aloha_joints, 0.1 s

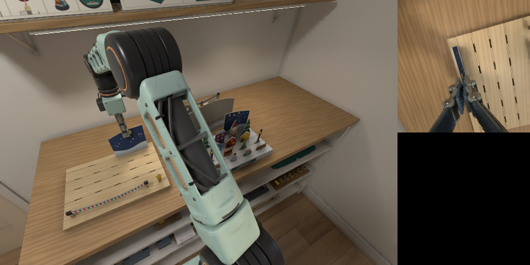R joints -10 39 2 74 -1 67 -77, 606 123 142, 0 1 -100, -100 1 0, 2. Torso joints 343. Base. Head -27 43. Camera -6 97 636, 66 -33 -68, -45 -89 0
[-0.183, 0.681, 0.041, 1.289, -0.022, 1.171, -1.341, 0.01, 0.343, 0.000, 0.000, 0.000, -0.469, 0.746]

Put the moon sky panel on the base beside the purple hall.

[-0.183, 0.673, 0.042, 1.279, -0.023, 1.189, -1.341, 0.00, 0.344, 0.000, 0.000, 0.000, -0.466, 0.745]
